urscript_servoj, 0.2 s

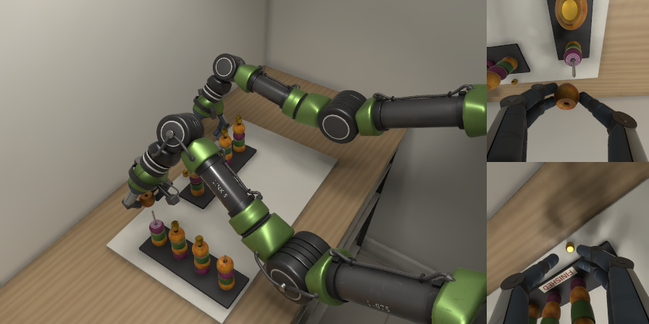R joints 10 54 44 34 -78 119, 792 -281 69, 0 0 -100, -65 -76 0, 27, tips 0 -23 146, 12 21 146, -12 22 147. L joints -18 46 74 -40 -97 -98, 763 71 169, 32 -12 -94, 34 94 0, 29, tips 0 23 145, 12 -23 146, -12 -23 146. Torso joints 588. Base. Camera 300 519 900, 30 -63 -71, -90 -43 0
servoj([0.1692, 0.9483, 0.7710, 0.5997, -1.3541, 2.0810]) # right
rq_move(201) # right
set_thumb([0.000, -0.023, 0.146]) # right
set_index([0.012, 0.021, 0.146]) # right
set_middle([-0.012, 0.022, 0.147]) # right
servoj([-0.3138, 0.8116, 1.2950, -0.6921, -1.6882, -1.7118]) # left
rq_move(196) # left
set_thumb([0.000, 0.023, 0.145]) # left
set_index([0.012, -0.023, 0.146]) # left
set_middle([-0.012, -0.023, 0.146]) # left
set_torso([0.588])
set_base([0.000, 0.000, 0.0000])

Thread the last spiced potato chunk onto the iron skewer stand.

servoj([0.1691, 0.9491, 0.7695, 0.5996, -1.3530, 2.0803]) # right
rq_move(200) # right
set_thumb([0.000, -0.023, 0.145]) # right
servoj([-0.2988, 0.7769, 1.4283, -0.6960, -1.7616, -1.7891]) # left
rq_move(226) # left
set_thumb([0.000, 0.016, 0.143]) # left
set_index([0.012, -0.017, 0.145]) # left
set_middle([-0.012, -0.017, 0.144]) # left
set_base([0.000, 0.000, -0.0003])
